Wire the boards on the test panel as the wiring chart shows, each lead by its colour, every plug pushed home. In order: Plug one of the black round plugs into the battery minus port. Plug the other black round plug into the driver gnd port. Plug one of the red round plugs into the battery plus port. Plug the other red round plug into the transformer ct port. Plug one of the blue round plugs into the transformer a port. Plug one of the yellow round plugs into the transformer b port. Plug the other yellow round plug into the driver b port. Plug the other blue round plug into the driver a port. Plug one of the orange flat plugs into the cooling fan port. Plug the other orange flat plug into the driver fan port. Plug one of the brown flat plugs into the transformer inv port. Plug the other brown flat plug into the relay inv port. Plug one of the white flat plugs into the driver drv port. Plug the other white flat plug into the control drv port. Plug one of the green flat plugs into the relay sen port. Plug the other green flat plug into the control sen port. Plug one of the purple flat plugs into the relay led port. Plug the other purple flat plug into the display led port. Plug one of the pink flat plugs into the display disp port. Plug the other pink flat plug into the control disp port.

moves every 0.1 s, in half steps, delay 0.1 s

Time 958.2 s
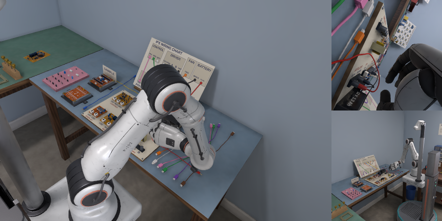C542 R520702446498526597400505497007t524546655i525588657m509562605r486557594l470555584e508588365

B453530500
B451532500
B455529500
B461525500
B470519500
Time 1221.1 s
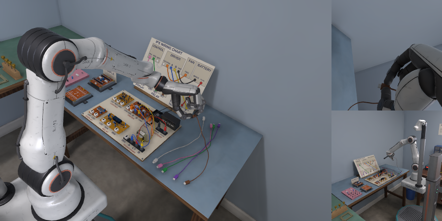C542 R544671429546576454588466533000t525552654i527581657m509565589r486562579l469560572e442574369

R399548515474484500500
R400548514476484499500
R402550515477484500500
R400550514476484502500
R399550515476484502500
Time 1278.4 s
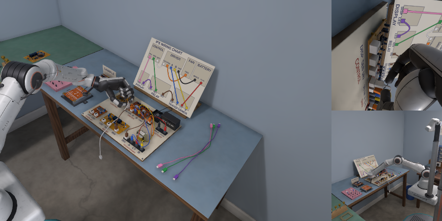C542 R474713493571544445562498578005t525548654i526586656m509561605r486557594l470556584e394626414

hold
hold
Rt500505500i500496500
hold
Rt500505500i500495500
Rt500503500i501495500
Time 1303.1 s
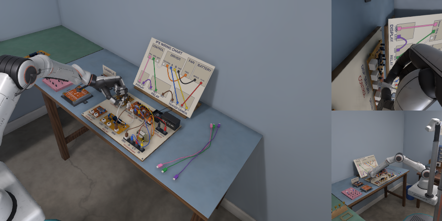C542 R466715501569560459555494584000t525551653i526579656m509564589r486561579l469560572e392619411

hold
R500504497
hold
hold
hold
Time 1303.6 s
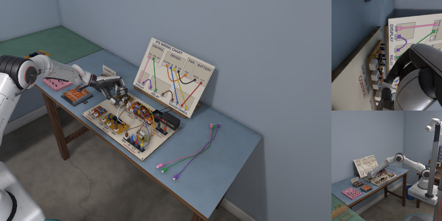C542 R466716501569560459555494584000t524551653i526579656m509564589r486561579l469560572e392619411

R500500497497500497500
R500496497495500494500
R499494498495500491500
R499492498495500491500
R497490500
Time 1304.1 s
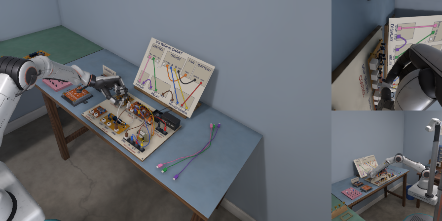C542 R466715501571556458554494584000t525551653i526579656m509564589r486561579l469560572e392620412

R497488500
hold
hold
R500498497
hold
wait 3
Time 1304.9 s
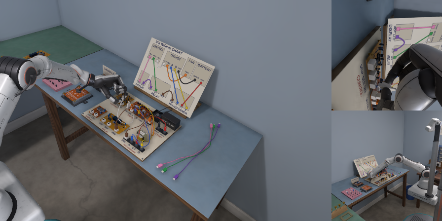C542 R466714501572554457554494584000t525551653i526579656m509564589r486561579l469560572e391620412

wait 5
R500500497
R501504494
R501504494
R500502497
R502502499
R500502497
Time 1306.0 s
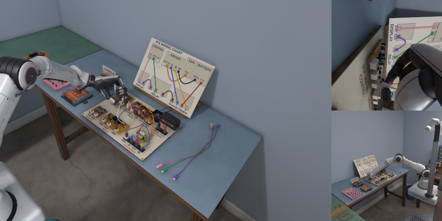C542 R466715500572554457554494584000t525551653i526579656m509564589r486561579l469560572e391621412

R500504497
R500504497
R500504497
hold
hold
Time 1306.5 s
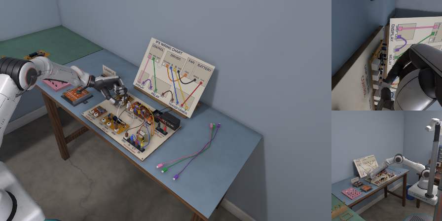C542 R466716501572554457554494584000t525551653i526580656m509564589r486561579l469560572e391622413

hold
hold
hold
hold
hold
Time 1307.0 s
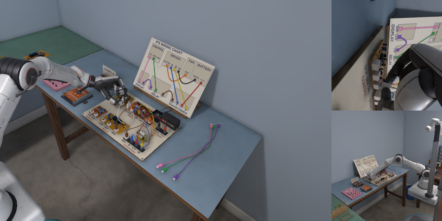C542 R466716501572554457554494584000t525551653i526580656m509564589r486561579l469560572e391622413

R499502496502500499500t502519491i503483491m500499501r500500501
R498506494510502497500t503524487i505478487
R495512494517502496500t503524487i505477486r499501500
R495516494515500496500t504525487i505476486m500501500
R495522494509500495500m500501499
R496522493507500496500
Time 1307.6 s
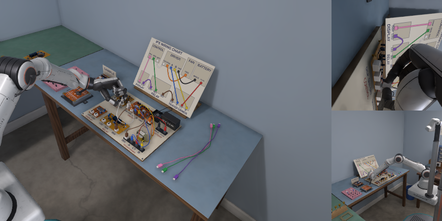C542 R465717500573556462555484582000t523552653i526579656m509563590r485561580l469560572e391621413

R498526491505500496500
R499524493502500499500
hold
R501520492
hold
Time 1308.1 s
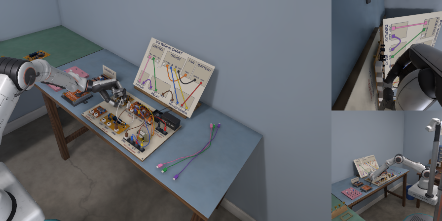C542 R465718501575556465554479581000t521553653i526580656m509564589r485561580l469560572e390622413

hold
R501526492
R500530490
R500530490
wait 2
R498536488
R499542486
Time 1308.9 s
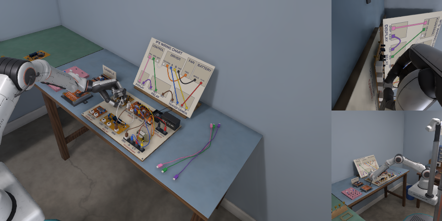C542 R465718501575556465554478581000t520553652i526580656m509564589r485561580l469560572e390622413

hold
hold
hold
R499526486t504512495i503486493
R499512486t501500500i500499500
R500510487t500498500i500499500
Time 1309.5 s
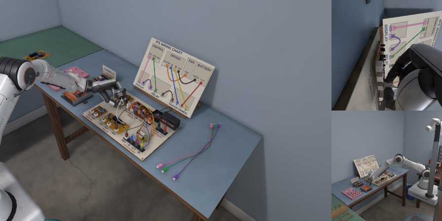C542 R465718500575557465554478581000t520555652i526582657m509564589r485561580l469560572e390621413

Rt500497500i500499499
Rt500496500i500499499
R499500493497500500500i500499498
R500492497490504500500
R502484499481510502500
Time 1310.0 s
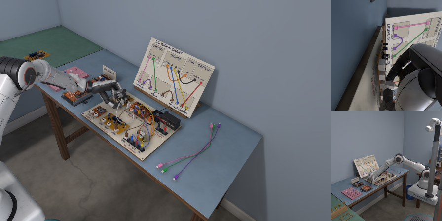C542 R465719499574556463555481581004t520550652i525587657m509564589r485561580l469560572e390621413

R501480502478512505500
R503480503481510505500r501500500l499500500
R503480503485506504500i501498499
R501482502491504502500i500499500
R501482502t502499501i500501500m500499505r500498503l501498503
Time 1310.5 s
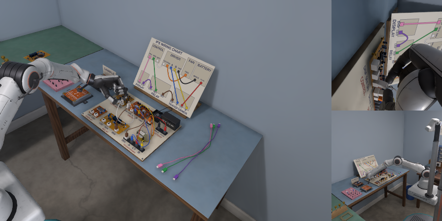C542 R465714500568551448562497578003t520550652i526584656m509564589r486561580l468560572e391627415

R500486500t503498502m500499508r500499505l501499505
R502490499500500500500t503498502i500502501m500499508r499498505l501499506
Rm500500509r499498509l502496505
Rt501499501m500500504l502497505
Rm500500503r500499507l501498504
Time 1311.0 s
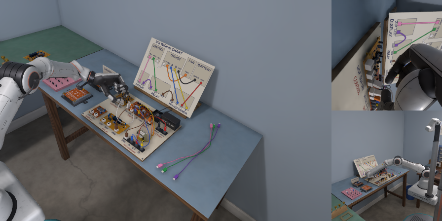C542 R465712500568551447562498578005t523548654i525586657m509563600r486558589l469556580e391627415

Rt501503500i500497500m500499505l500500504
R500502497t500506500i500495500
R499504496t500505500i500495500
R499502496501500502500t500503500i500494500
Rt501503500i501494500
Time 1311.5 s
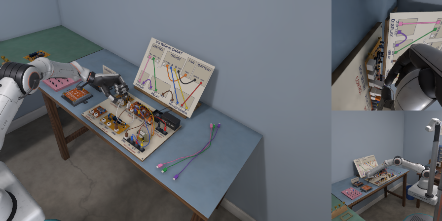C542 R465713500568551447562498578000t524553655i526581657m509562605r486557594l469555584e391627415

Ri501494500
Rt500499500i501494499
Rt501508496i502491495m499500498r500500498l501501499
Rt502517491i503484489m500499495r500500496l501501496
Rt503522489i504481487r500500496
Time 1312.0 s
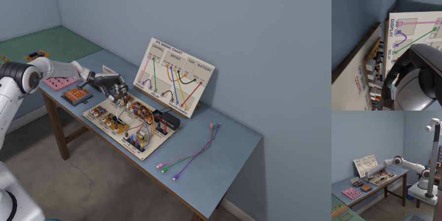C542 R465712500568551447562498578000t525554654i527575657m509562604r486557593l470555584e391627415

Rt503522488i503480487m500500495r500500496l501501496
Rt503523487i504479486m500500495r500500496l501501496
Rt504524486i505478485r500501496
Rm500500496r500501496l500501497
R500506500503500497500m500500496r500501496l500501497
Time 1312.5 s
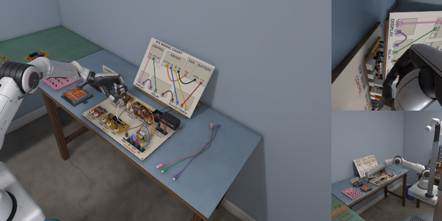C542 R465712500568551447562498578000t525557653i527572655m509561597r486558586l470557577e391627415

R499512498506500495500i505478485m500500496r500501496l500501497
R499516498508500494500t504525486m500501496r500501496l500501497
R499522498506500495500
R499528496506500495500m500502498r499502498l500501498
R499532496505500496500t505525485i505477484m500502498
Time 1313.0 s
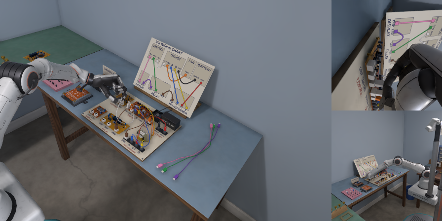C542 R465713500570551450562489578000t523557653i527572655m509563590r486559580l469559573e390627415

R499532496502500499500r499502499
R499532498500500500500
hold
hold
R499520498t504522488i504480487m500499501r500500501l500500501
R499508498t503509494i502493494m500500503r501497504l501500504
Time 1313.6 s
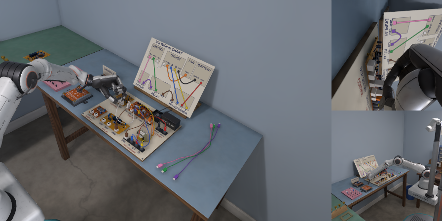C542 R465713500571551452562487578000t523557653i527572655m509564589r485561580l469559572e390627415

Rt501494500i499509500m500499508r500499507l501497509
R500508500t501489501i498515501m500499509r500498508l501496510
Rt500488502i497516502l501498507
R497502497t500493502i498511502m499500503r500500503l501499504
R490486500i499503501m499500503r500500503
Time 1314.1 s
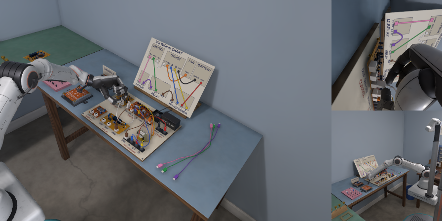C542 R465714500571551451562488578005t525548654i525586656m509562599r486558589l469556583e390627415

R482476507i500498500m500500503r500500503
R479466512t500501500m500500503
R480458511503500500500m500500503r500499502
R479448512m500500503
R479446512m500500503
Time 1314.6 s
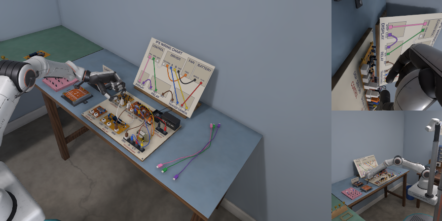C542 R460708503571551452562488578007t524546655i525588657m509562603r486558592l470555584e387625415

R484462508
hold
hold
hold
hold
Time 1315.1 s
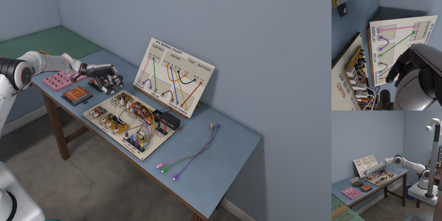C542 R457701505571552452562487578007t525547655i525588657m509562605r486557593l470555584e386623414

hold
R502466493501490502500t500497500i500501500
R504434486501480504500
R508420475502474506500
R515434465501470507500
R520442452500468510500
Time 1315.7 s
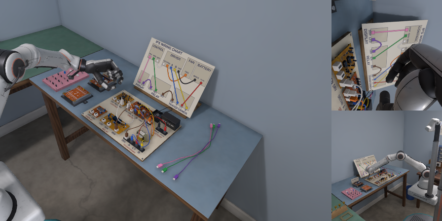C542 R459688502576553464549488586010t524544655i525589657m509562605r486557593l470555584e387603401

R525446439499468511500
R528460430499470511500
R533472424497472513500
R534484421497474515500
R535490420497474515500
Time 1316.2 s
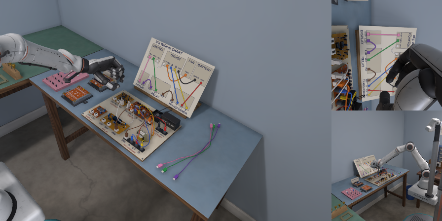C542 R466678486578560486523493597010t524544655i525589657m509562605r486557593l470555584e390582374

R534496421496476514500
R535498420494478512500
R535498420496480514500
R536498421496482514500
R533498427494484512500
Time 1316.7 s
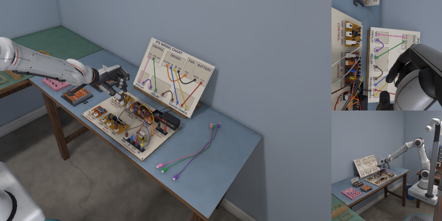C542 R474678468573568500502498600010t524544655i525589657m509562605r486557593l470555584e391575357

R529500435496486511500
R532500435494486512500
R534504428493486513500
R536506421491486515500
R537504418491484515500
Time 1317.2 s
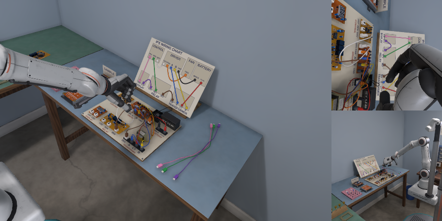C542 R482677448564576508484503599010t524544655i525589657m509562605r486557593l470555584e390573344

R538500423491486515500
R538500423488486517500
R539504422487486519500
R540506423487486519500
R540512426486486521500
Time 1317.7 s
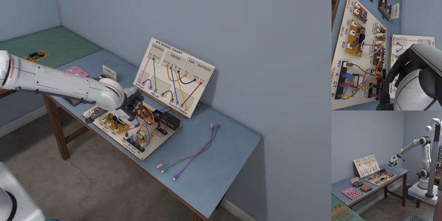C542 R490678429552585510470507595010t524544655i525589657m509562605r486557593l470555584e393573342

R537522428483486524500
R535532433483486527500
R535540438483486530500
R533546445481486531500
R529552450481486531500
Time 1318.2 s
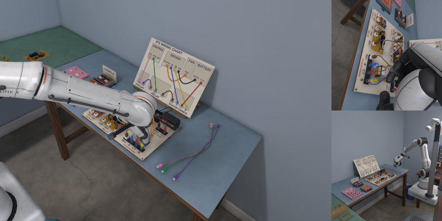C542 R498687408528596504452510587010t524544655i525589657m509562605r486557593l470555584e415580346

R528554452484488531500
R526556453484488531500
R527558454484488531500
R526560456483490532500
R524564460484492534500
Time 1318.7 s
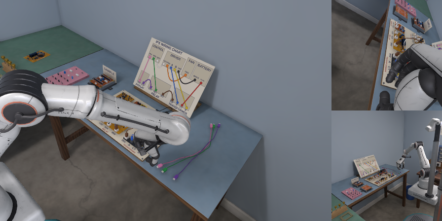C542 R503700395502600493440506580010t524544655i525589657m509562605r486557593l470555584e435593349

R519570466484492534500
R514560479486494524500
R505530493493498511500
hold
R498498501499500498500
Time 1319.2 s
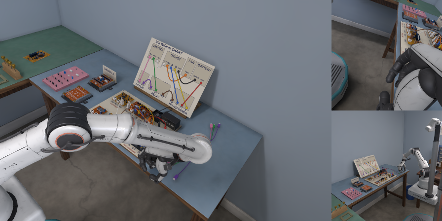C542 R506714387478596482434499576010t524544655i525589657m509562605r486557593l470555584e453615352

hold
B504498500
B515492500
B529484500
B540479500
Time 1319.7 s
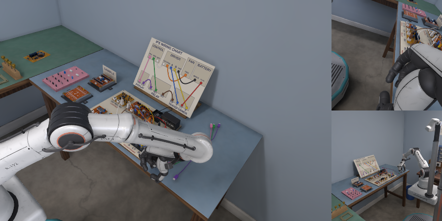C542 R508714388479596481434500576010t524544655i525589657m509562605r486557593l470555584e455615354

B542478500
B538480500
R496498498 B526486501
B511494500
hold
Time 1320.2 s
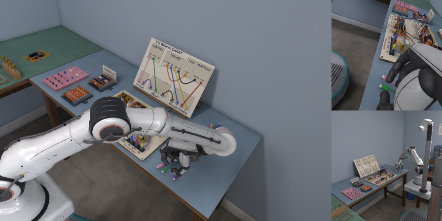C542 R529714397478596481434500575010t524544655i525589657m509562605r486557593l470555584e476615362

hold
hold
hold
hold
hold
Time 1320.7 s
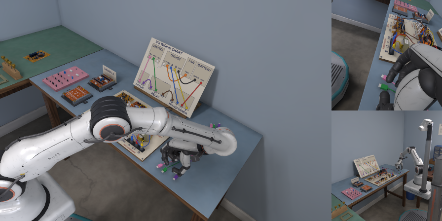C542 R529714396478596481434500576010t524544655i525589657m509562605r486557593l470555584e476615362

hold
R467518498497498497500t500502500i500499500
R442540496496498495500
R442546496496496495500
R459540494496496495500
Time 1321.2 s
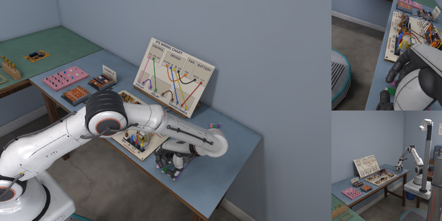C542 R521720396481596479434503575009t525545655i525589657m509562605r486557593l470555584e473611363

R479532496
R490524498
R500514500500500500500
R503506503
R508500509
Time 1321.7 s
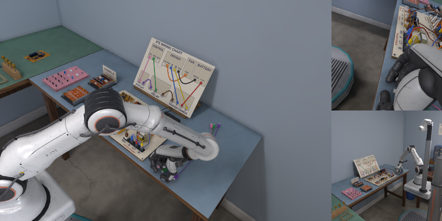C542 R518727396482596477433505574008t525546655i525588657m509562605r486557593l470555584e473610364

R512500511
R514500514
R515498516
R515500516
R517500515
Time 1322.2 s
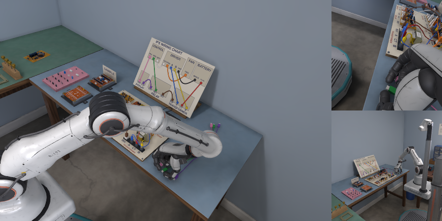C542 R522727400482596477432505574008t525546655i525588656m509562605r486557593l470555584e475615366

R514498514
R510500512
R505502506
R501504502
R499504498t500499499i499501500
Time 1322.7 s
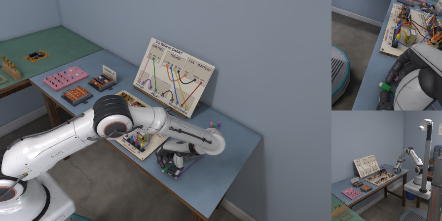C542 R525727402482596477433505574008t525546655i525588656m509562605r486557593l470555584e477617367

hold
hold
Rt499500500i499501501
R499502498500506500500
R502498499500516500500
R504498499501522502500
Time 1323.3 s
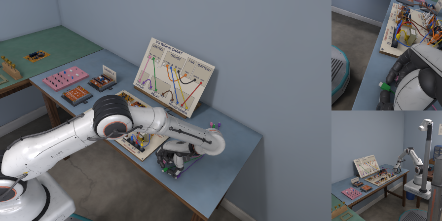C542 R525727402481596478435505576008t524545654i525588656m509562605r486557593l470555584e476617366

R503498497501524502500i499501501
R502500496503518500500i499501501
R500502497
R499504498
R499504498
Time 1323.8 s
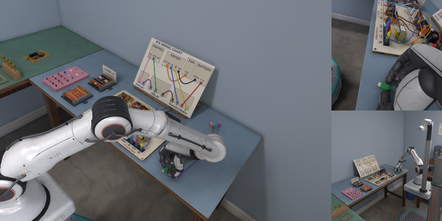C542 R526727403477596482447503585008t524545654i525588656m509562605r486557593l470555584e477616364

hold
Ri499501502
hold
Rt500505500i500496501
hold
Ri500495500
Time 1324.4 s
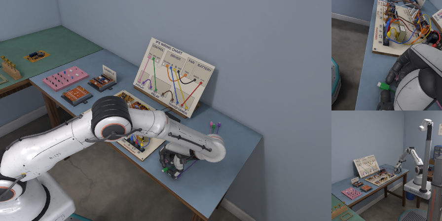C542 R526727403477596483447503584005t524548654i525586656m509562605r486557593l470555584e477616364

Rt500503500i500495500
hold
Rt500498500i500501500
R497504497t501502498i501497498m500500499r500500499l500500499
Rt501507496i501492496m500499495r500500496l501501496
